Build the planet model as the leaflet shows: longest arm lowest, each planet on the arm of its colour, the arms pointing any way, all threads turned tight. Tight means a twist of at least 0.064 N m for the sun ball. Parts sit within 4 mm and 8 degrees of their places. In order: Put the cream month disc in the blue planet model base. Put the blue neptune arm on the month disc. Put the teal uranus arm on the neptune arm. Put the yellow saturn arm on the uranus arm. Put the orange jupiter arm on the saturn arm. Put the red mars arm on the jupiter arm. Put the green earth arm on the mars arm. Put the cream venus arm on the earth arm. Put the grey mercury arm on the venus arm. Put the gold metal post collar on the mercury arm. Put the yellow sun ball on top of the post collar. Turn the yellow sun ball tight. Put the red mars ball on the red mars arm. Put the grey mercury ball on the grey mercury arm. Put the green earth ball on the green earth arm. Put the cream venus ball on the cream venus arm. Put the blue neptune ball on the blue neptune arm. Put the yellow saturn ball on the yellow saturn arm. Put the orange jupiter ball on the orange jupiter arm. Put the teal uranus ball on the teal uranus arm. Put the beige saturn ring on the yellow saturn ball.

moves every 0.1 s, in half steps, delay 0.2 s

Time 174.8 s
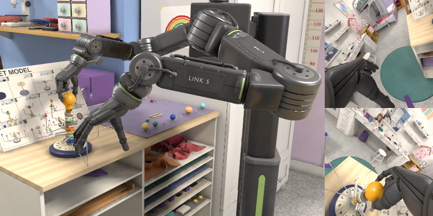C516 R418583568500600500424500435027t505511605i520563606m505538559r492535552l482534548e483551640 L467578444500600500600500503081t513510603i518411604m503410605r489410602l476412586e565543436

Rt501496500i498503500
Rt500495499i499504499
Rt496496499i503502499
Rt490499500i510500500
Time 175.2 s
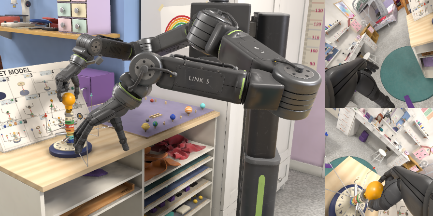C516 R418583568500600500424500435031t512509605i513566605m505538559r492535552l482534548e483551640 L467578444500600500600500503081t513510603i518411604m503410605r489410602l476412586e565543436

Rt484504500i516496500
Rt483507499i516493500
Rt490509499i510492500
Rt498510501i501490500
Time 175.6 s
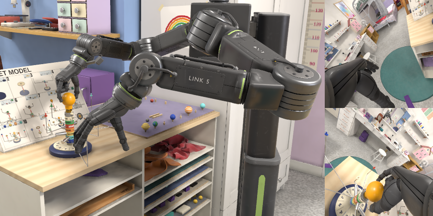C516 R418583568500600500424500435033t499507604i525566605m505538559r492535552l482534548e483551640 L467578444500600500600500503081t513510603i518411604m503410605r489410602l476412586e565543436

Rt505512501i495489499
Rt507512501i493488498
Rt509507501i494491498
Rt509506501i493492498
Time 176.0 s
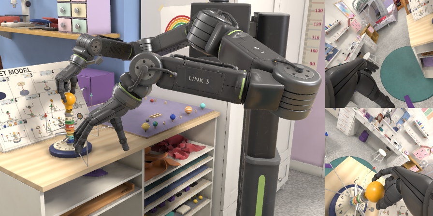C516 R418583568500600500424500435019t494516604i531558605m505538559r492535552l482534548e483551640 L467578444500600500600500503081t513510603i518411604m503410605r489410602l476412586e565543436

Rt510505501i492492498
Rt511505500i491492498
Rt512506499i491492497
Rt512507499i491491497
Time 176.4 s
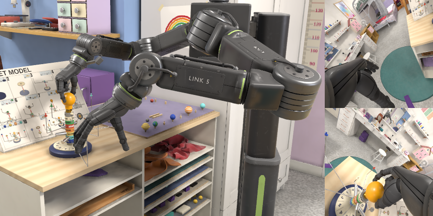C516 R418583568500600500424500435022t497515604i527560606m505538559r492535552l482534548e483551640 L467578444500600500600500503081t513510603i518411604m503410605r489410602l476412586e565543436

Rt512508499i492490498
Rt510510499i493490498
Rt508510499
Rt502498500i497501500
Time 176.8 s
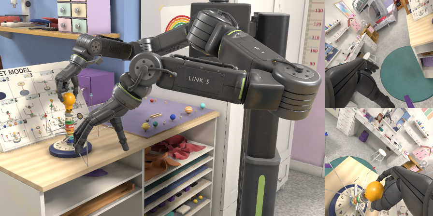C516 R418583568500600500424500435028t507510604i518564605m505538559r492535552l482534548e483551640 L467578444500600500600500503081t513510603i518411604m503410605r489410602l476412586e565543436

Rt500495500i499503500
Rt498495500i502503500
Rt493497500i508501500
Rt486502500i514497500
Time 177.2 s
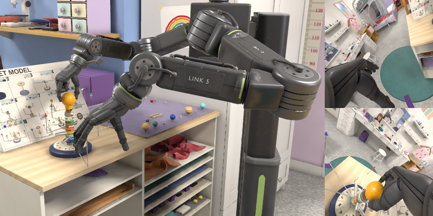C516 R418583568500600500424500435032t512508604i512566605m505538559r492535552l482534548e483551640 L467578444500600500600500503081t513510603i518411604m503410605r489410602l476412586e565543436

Rt483506499i517494500
Rt486509499i512492500
Rt495510500i505491500
Rt503512501i497489499
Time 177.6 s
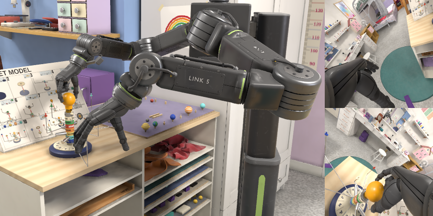C516 R418583568500600500424500435032t499507604i526565605m505538559r492535552l482534548e483551640 L467578444500600500600500503081t513510603i518411604m503410605r489410602l476412586e565543436

Rt507512501i493488498
Rt508507501
Rt509506501i493491498
Rt510505501i493492498
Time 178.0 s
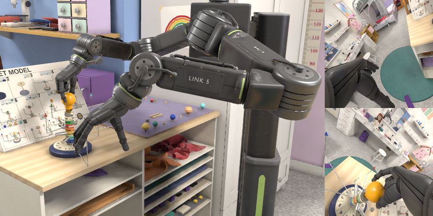C516 R418583568500600500424500435018t494517604i531558605m505538559r492535552l482534548e483551640 L467578444500600500600500503081t513510603i518411604m503410605r489410602l476412586e565543436

Rt511505500i492492497
Rt511506499i491492497
Rt512507499i491492497
Rt511508499i491491498
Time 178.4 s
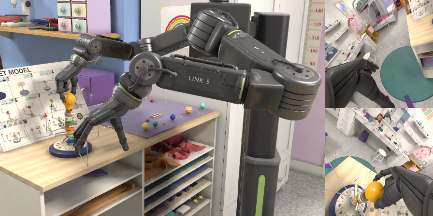C516 R418583568500600500424500435023t499514605i527560606m505538559r492535552l482534548e483551640 L467578444500600500600500503081t513510603i518411604m503410605r489410602l476412586e565543436

Rt510509499i492490498
Rt509509498i494489498
Rt503498500i496500500
Rt501495500i499503500
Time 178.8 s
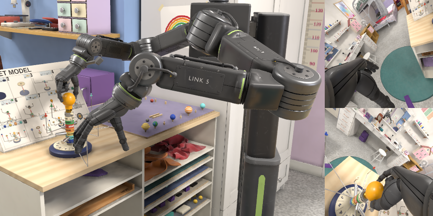C516 R418583568500600500424500435028t509511605i516564605m505538559r492535552l482534548e483551640 L467578444500600500600500503081t513510603i518411604m503410605r489410602l476412586e565543436

Rt499494500i501504500
Rt495496500i505502500
Rt488500500i511499500
Rt482505500i516495500
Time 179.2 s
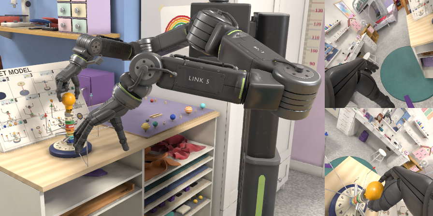C516 R418583568500600500424500435033t512507604i512567605m505538559r492535552l482534548e483551640 L467578444500600500600500503081t513510603i518411604m503410605r489410602l476412586e565543436

Rt484508499i516493500
Rt491509499i508492499
Rt501511501i500490499
Rt506512501i494488498
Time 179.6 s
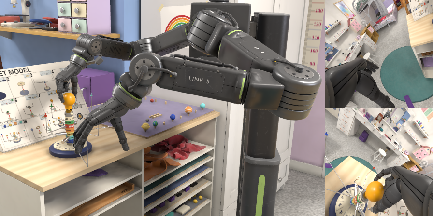C516 R418583568500600500424500435030t495508604i529564605m505538559r492535552l482534548e483551640 L467578444500600500600500503081t513510603i518411604m503410605r489410602l476412586e565543436

Rt510509502i494490499
Rt508506501i494491499
Rt509505500i494492498
Rt509505500i492493498
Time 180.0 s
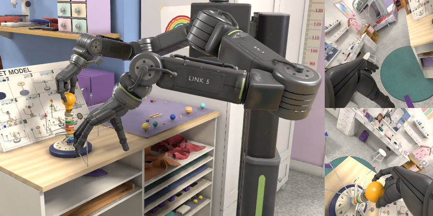C516 R418583568500600500424500435018t495517604i530557605m505538559r492535552l482534548e483551640 L467578444500600500600500503081t513510603i518411604m503410605r489410602l476412586e565543436

Rt510505499i491493497
Rt511506499i490493498
Rt512507499i491492498
Rt511508499i492491498
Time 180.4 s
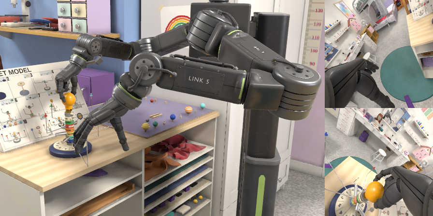C516 R418583568500600500424500435023t500514605i525560605m505538559r492535552l482534548e483551640 L467578444500600500600500503081t513510603i518411604m503410605r489410602l476412586e565543436

Rt510509499i494490498
Rt504498500i496500500
Rt501496500i498502500
Rt500494500i500504500
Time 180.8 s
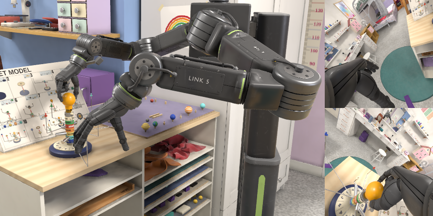C516 R418583568500600500424500435027t510511605i514564605m505538559r492535552l482534548e483551640 L467578444500600500600500503081t513510603i518411604m503410605r489410602l476412586e565543436

Rt497496500i502503500
Rt491499500i508501500
Rt485503500i515497500
Rt483507499i517493500
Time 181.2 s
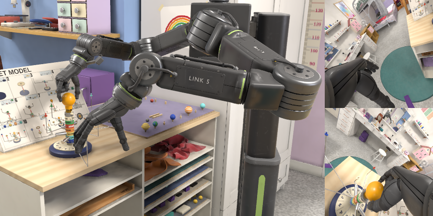C516 R418583568500600500424500435034t511506605i513567605m505538559r492535552l482534548e483551640 L467578444500600500600500503081t513510603i518411604m503410605r489410602l476412586e565543436

Rt488508499i511492500
Rt497510500i503491499
Rt504512501i496489499
Rt508512501i494488498
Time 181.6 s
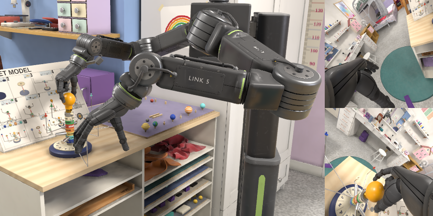C516 R418583568500600500424500435027t493510604i531562605m505538559r492535552l482534548e483551640 L467578444500600500600500503081t513510603i518411604m503410605r489410602l476412586e565543436

Rt508507501i494491498
Rt508505501i493492498
Rt509505500i492493498
Rt511505500i492493498
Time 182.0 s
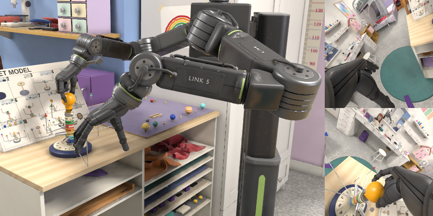C516 R418583568500600500424500435018t495517604i530557605m505538559r492535552l482534548e483551640 L467578444500600500600500503081t513510603i518411604m503410605r489410602l476412586e565543436

Rt511506499i491493497
Rt512506499i491492498
Rt511507499i491491498
Rt511509499i493490498
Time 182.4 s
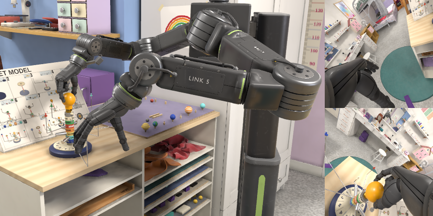C516 R418583568500600500424500435024t501513605i524561605m505538559r492535552l482534548e483551640 L467578444500600500600500503081t513510603i518411604m503410605r489410602l476412586e565543436

Ri495490498
Rt502498500i497501500
Rt500495500i499504500
Rt499495500i501504500
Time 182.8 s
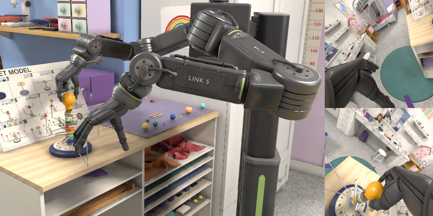C516 R418583568500600500424500435028t511510605i513564605m505538559r492535552l482534548e483551640 L467578444500600500600500503081t513510603i518411604m503410605r489410602l476412586e565543436

Rt494497500i506502500
Rt487501500i513498500
Rt482505499i517494500
Rt484507499i514493500
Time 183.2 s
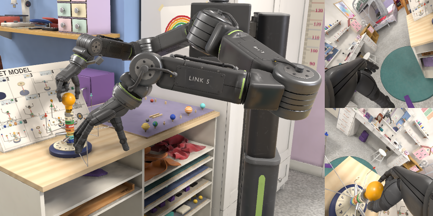C516 R418583568500600500424500435035t510506605i514568605m505538559r492535552l482534548e483551640 L467578444500600500600500503081t513510603i518411604m503410605r489410602l476412586e565543436

Rt493509499i506492499
Rt502512501i498490499
Rt507513501i494488498
Rt509508501
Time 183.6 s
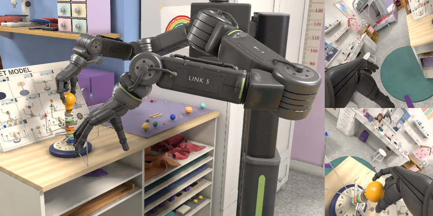C516 R418583568500600500424500435025t492511603i531561605m505538559r492535552l482534548e483551640 L467578444500600500600500503081t513510603i518411604m503410605r489410602l476412586e565543436

Rt509506501i494491498
Rt510505500i493492498
Rt510505500i491493498
R504500502t511505500i490493498
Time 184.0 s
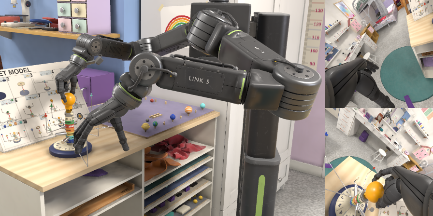C516 R418583568500600500424500435019t495517604i530558605m505538559r492535552l482534548e483551640 L467578444500600500600500503081t513510603i518411604m503410605r489410602l476412586e565543436

Rt512506500i491492498
Rt512508499i491491498
Rt512509499i493490498
Rt510510499i494490498
